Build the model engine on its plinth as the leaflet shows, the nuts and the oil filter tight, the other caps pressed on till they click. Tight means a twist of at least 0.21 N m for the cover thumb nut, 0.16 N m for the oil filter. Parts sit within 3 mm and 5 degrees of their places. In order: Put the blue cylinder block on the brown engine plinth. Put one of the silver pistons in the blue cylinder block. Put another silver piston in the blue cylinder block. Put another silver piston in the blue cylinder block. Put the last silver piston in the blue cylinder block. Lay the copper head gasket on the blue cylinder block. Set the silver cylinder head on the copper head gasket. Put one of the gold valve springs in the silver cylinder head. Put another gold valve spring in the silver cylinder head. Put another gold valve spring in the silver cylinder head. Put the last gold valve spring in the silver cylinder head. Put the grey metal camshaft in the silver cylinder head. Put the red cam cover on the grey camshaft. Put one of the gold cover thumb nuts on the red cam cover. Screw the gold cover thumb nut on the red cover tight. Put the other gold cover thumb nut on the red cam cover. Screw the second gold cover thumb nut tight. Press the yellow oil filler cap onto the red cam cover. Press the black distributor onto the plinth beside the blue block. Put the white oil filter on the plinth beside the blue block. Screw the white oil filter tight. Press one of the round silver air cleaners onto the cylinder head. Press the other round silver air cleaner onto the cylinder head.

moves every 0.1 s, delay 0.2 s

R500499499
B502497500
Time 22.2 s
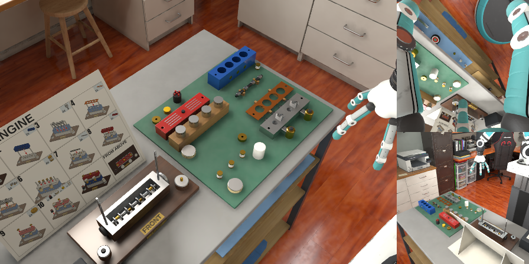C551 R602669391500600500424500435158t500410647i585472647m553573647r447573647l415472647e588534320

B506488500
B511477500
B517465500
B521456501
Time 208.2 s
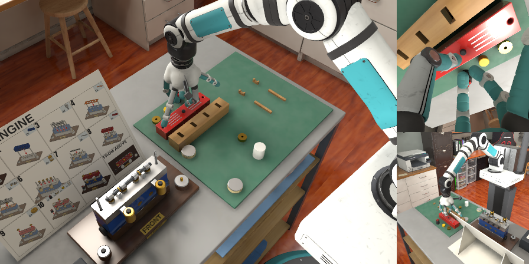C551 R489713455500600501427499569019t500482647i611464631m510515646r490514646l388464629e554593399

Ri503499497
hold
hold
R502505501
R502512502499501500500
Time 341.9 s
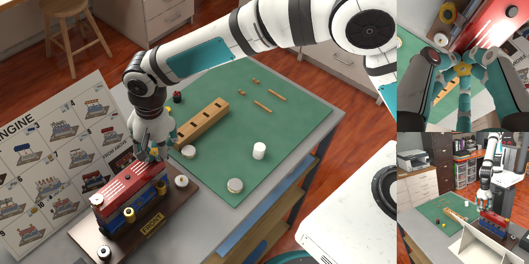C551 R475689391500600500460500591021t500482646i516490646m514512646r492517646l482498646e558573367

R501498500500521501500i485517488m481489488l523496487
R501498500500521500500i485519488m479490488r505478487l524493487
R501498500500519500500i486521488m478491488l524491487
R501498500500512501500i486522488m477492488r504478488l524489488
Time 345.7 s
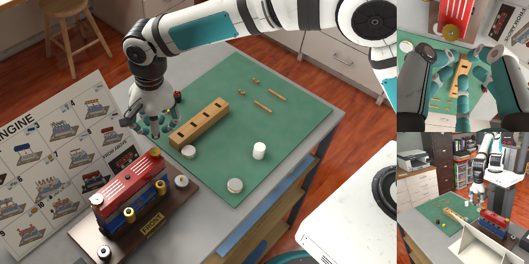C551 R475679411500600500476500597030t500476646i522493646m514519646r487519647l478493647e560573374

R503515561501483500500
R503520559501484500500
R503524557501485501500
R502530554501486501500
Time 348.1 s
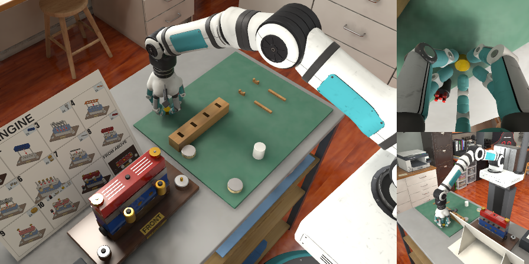C551 R476729463500600500434500575030t500476646i522493646m514519646r487519647l478493647e544615406

hold
R501499500t500501500i499500500m499499500r501498500l502501500
Rt500505500i495502500m497496500r503496500l505502500
Rt500508500i492503500m495493500r503496500l505502500
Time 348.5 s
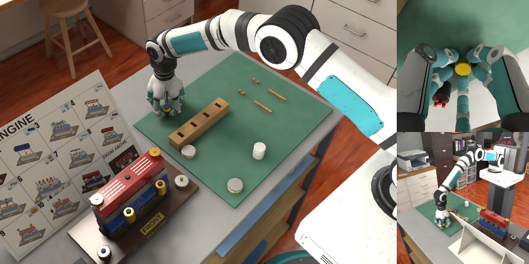C551 R476730463500600500434500575030t500477646i522493646m514519646r487519647l478493647e544615406

Rt500505500i495502500m497496500r503496500l505502500
Rr503495500l505502500
Rt500503498i495501497m497496497r503495497l505501497
Rt500508495i488504493m493490493r507490493l511503493
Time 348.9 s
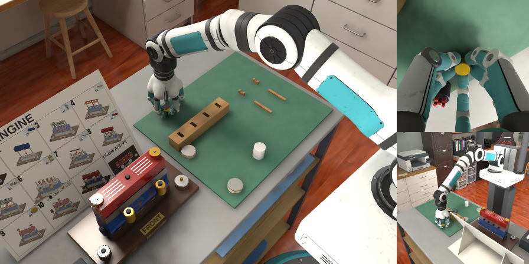C551 R476730463500600500434500575021t500482647i518494647m511515647r489515648l482495648e544615406

Rt500512494i483505490m490486490r510487490l515505490
Rt500509496i487504493m492489493r508490493l512504493
hold
hold
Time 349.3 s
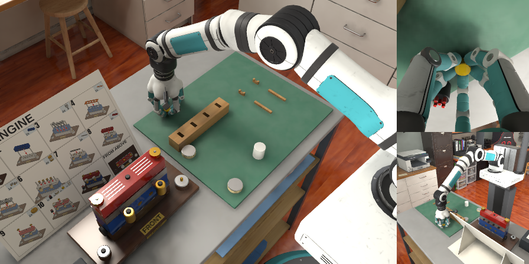C551 R476730463500600500434500575018t500483646i516494646m510514646r490514646l484495646e544616406

R501489499t500509495i487505493
R501477498
R500463491500499500500
R499455483500497500500
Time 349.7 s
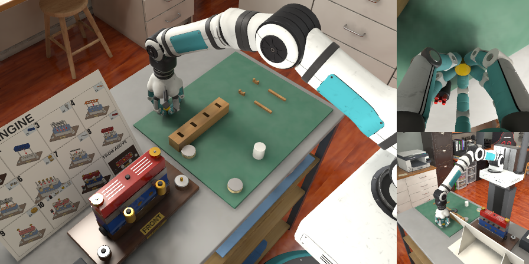C551 R476726462500600500434500575019t500483646i516495646m510514646r490514646l484495646e545612405

R496451472500494500500
R494453463500492500500r509489492l512504493
R493458456500491500500t500510494i485505491m491487491r510488491l514504492
R493463451499490499500t500512494i483506490m490485490r511486490l516505491
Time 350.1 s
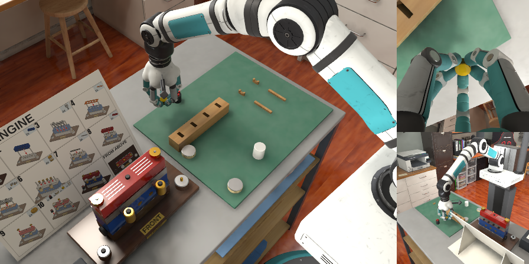C551 R473704449499600501427499568018t500483646i516495646m510514646r490514646l484495646e548597397

R492468448499489499500t500512493i482506489m489485489
R491472446499488500500m489485490
R491476444500488500500
R491479443500488500500
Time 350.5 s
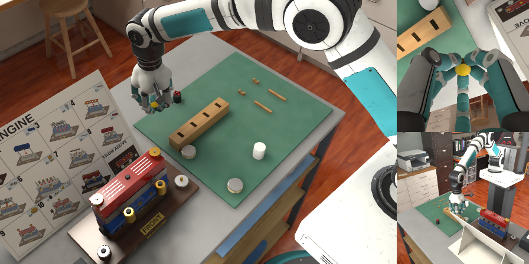C551 R470692429500600500418500557018t500483646i516495646m511514646r490514646l484495646e551585384

R490482441499488500500
R490485441499488500500
R490488441499488500500
R491491441499488500500
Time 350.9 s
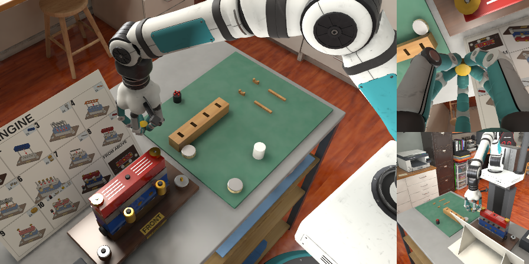C551 R465685404500600501409499541018t500483646i516495646m511514646r490514646l484495646e552578372

R492496446500488500500
R493500453500490500500
R495505467499493500500
R498508481499496500500
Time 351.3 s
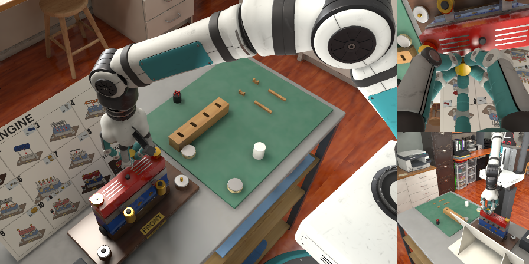C551 R461683380500600501403500525018t500483646i516495646m511514646r490514646l484495646e552577363

R500505492
R501501498
hold
hold
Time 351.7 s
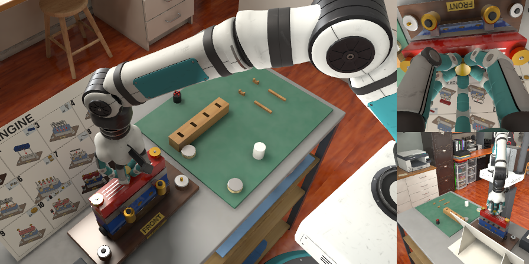C551 R460685375500600500402500521018t500483646i516495646m511514646r490514646l484495646e551578361

R502500500
R502501500
R502502500
R502503500
R502503500
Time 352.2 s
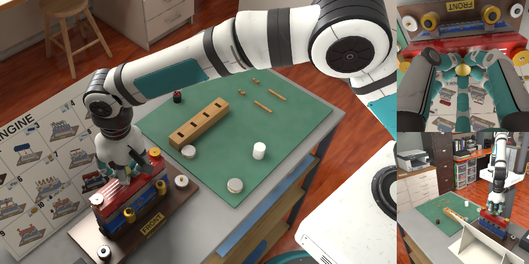C551 R460686375500600500402500521018t500483646i516495646m511514646r490514646l484495646e550578361

R502503500
R502503500
R502503500r512486490
R501503500
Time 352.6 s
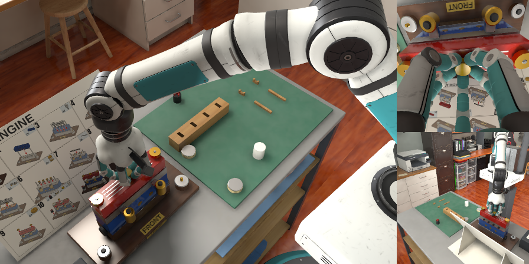C551 R460688375500600500402500522018t500483646i516495646m511514646r490514646l484495646e550578361

R501504500
R502504500
R502503500
R502504500
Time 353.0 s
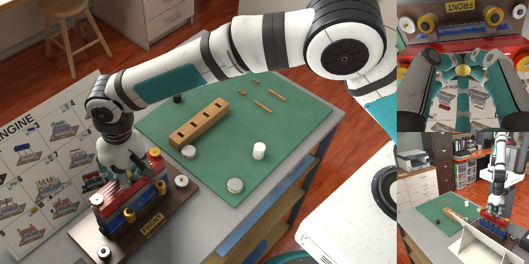C551 R460690375500600500402500522018t500483646i516495646m511514646r490514646l484495646e549579361

R502504500
hold
hold
R502501500t500506497i491503495m494493495r506493495l508503496
R502499500t500501500i499500500m500499500r500499500l501500500
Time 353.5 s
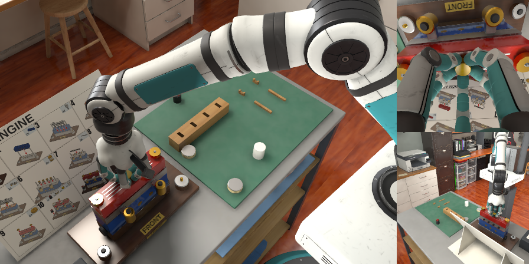C551 R460690375500600500402500522018t500483646i516495646m511514646r490514646l484495646e549579361

Rt500499500i501500500m500501500r500501500l499500500
R502499500500499500500
Rt500499499i500500499m500500499r500500499l499500499
R502498500i501499500m501501500r499501500
R502491500t500497500i503499500m502502500r498502500l497499500
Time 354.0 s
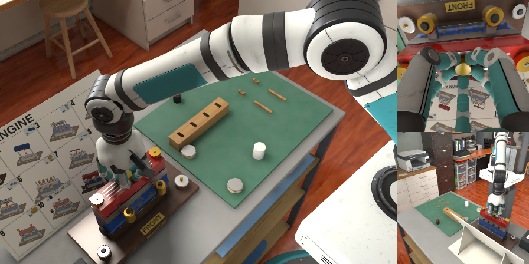C551 R460690375500600500402500521022t500481646i518494647m511515647r489516647l482494646e549579361

R502484500m502502500r498502500l498499500
R501481500t500499500l498499500
R501483500t500499500
R501490500i501500500m500501500l499499500
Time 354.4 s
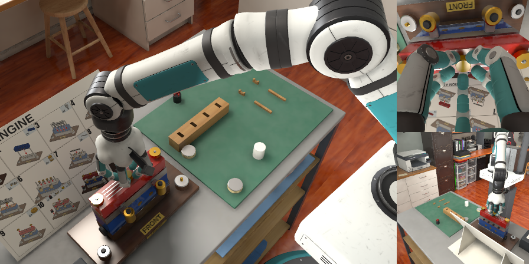C551 R460686375500600500402500521027t500479646i520493646m513517646r487517646l480494646e551577361

R502496500t500499501
Rt500499501l499500501
hold
R502498501t500498500i502499500m501502500r499502500l498500500
R504494507501502500500t500497500i503499500m502503500r498503500l497499500
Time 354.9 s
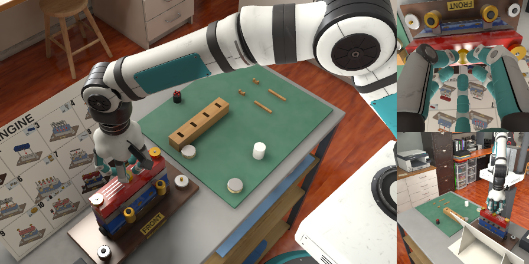C551 R460682375500600500402500521029t500477647i521493646m513518646r487518646l478493647e552576361

R506489517501504500500t500497500i503499500
R509489532501506500500
R512493546502509499500
R515497556503511499500
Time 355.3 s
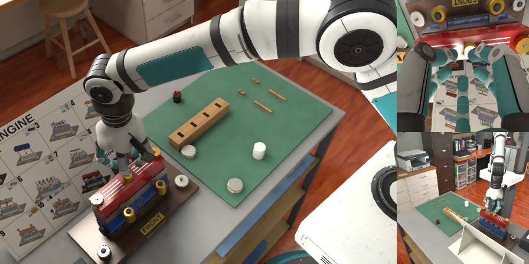C551 R462679383500600501403500526035t500474647i524492646m515521646r485521646l476492647e554575363

R516500560503512499500
R516502561503512499500
R516504561504512499500
R516507560504512499500
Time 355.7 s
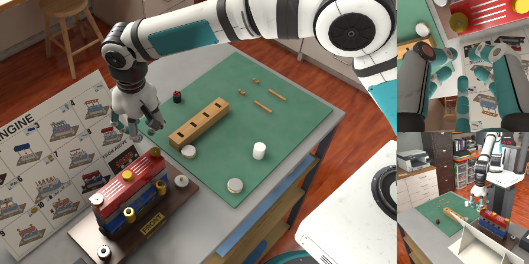C551 R469679412503600505410500544036t500474647i525492646m515521646r485521647l475492647e555577372

R515508560504512500500
R516511559504512500500
R516513559504511500500
R515516559504511500500
